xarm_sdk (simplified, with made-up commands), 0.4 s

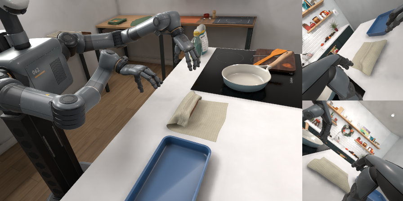R 540 73 140, 49 -14 -86, 82 -24 51, 95, tips 17 -9 123, 29 102 125, 6 103 124, -18 103 121. L 669 263 159, 1 0 -100, -75 67 -1, 96, tips 17 13 122, 29 -106 124, 6 -107 125, -18 -107 121. Base. Camera 767 -657 592, -25 79 -57, 97 23 -10
right.set_servo_cartesian([540.0, 73.5, 140.0, 149.1, -0.2, 74.0])
right.set_gripper_position(844)
right.move_thumb(16.6, -9.2, 123.0)
right.move_index(28.7, 102.4, 124.7)
right.move_middle(5.6, 102.9, 124.5)
right.move_ring(-17.6, 103.2, 121.5)
left.set_servo_cartesian([669.4, 263.0, 158.7, -179.4, 0.5, -131.8])
left.set_gripper_position(850)
left.move_thumb(16.8, 12.9, 121.8)
left.move_index(29.0, -105.7, 123.6)
left.move_middle(5.6, -107.1, 124.9)
left.move_ring(-18.0, -106.9, 120.8)
base.move(0.0, 0.0, 0.0)

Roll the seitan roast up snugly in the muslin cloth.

right.set_servo_cartesian([545.6, 72.7, 136.7, 149.4, -0.2, 74.0])
right.set_gripper_position(842)
right.move_thumb(16.7, -9.1, 123.0)
right.move_index(28.4, 102.4, 124.8)
right.move_middle(5.6, 103.4, 124.3)
right.move_ring(-17.7, 103.1, 121.5)
left.set_servo_cartesian([674.9, 262.3, 154.7, -179.8, 0.3, -131.8])
left.move_thumb(17.4, 12.8, 122.4)
left.move_index(28.8, -105.5, 123.9)
left.move_middle(5.6, -107.3, 124.9)
left.move_ring(-18.3, -106.8, 120.6)
base.move(87.8, 0.0, 0.4)
